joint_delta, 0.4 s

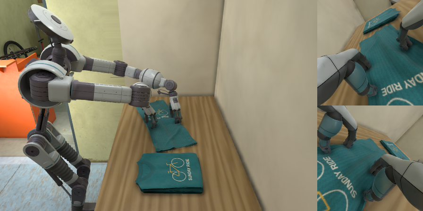R joints 100 2 -112 92 -117 103 -24, 599 123 22, 0 -1 -100, 49 -87 1, 70, tips 21 15 153, 30 105 154, 6 106 154. L joints 82 39 -75 74 100 -56 -54, 786 158 23, -1 0 -100, -25 97 0, 69, tips 21 -14 153, 29 -104 154, 6 -105 154. Torso joints 499. Base. Camera 473 -1373 994, 11 87 -48, 99 -13 -1

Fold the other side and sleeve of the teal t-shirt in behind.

R499502500501499496499447t502530496i499475498m500482498 L501499498498496499501450t501471496i500523497m500517499 B500500500
